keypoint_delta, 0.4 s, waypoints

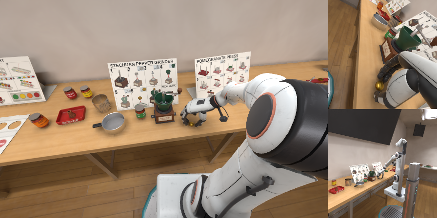R 168 605 430, 0 100 -2, -93 0 38, 38, tips 21 37 176, 34 96 178, 9 96 178, -14 57 94, -30 55 85. Base. Head -1 48. Camera 1426, 0 74 67, 100 0 0

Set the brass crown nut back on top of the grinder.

R500502499488501505510500496t500508500i500492500m500492500r500501500l500500500 B500500500
